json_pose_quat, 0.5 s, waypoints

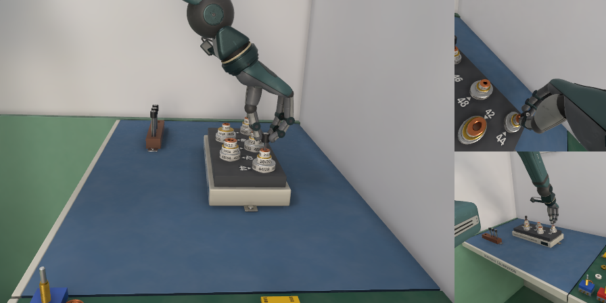R 699 -187 126, 0 0 -100, 95 -30 0, 9, tips 15 32 125, 24 56 125, 6 56 126. Camera 284 -807 356, 45 83 -34, 89 -46 5
{"arm": {"position": [0.699, -0.187, 0.126], "rotation": [0.000, -0.808, -0.590, -0.001], "gripper": 0.009, "thumb": [0.015, 0.032, 0.125], "index": [0.024, 0.056, 0.125], "middle": [0.006, 0.056, 0.126]}}

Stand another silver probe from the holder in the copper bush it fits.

{"arm": {"position": [0.699, -0.187, 0.124], "gripper": 0.023, "thumb": [0.015, 0.026, 0.125], "index": [0.024, 0.064, 0.125], "middle": [0.006, 0.066, 0.126]}}
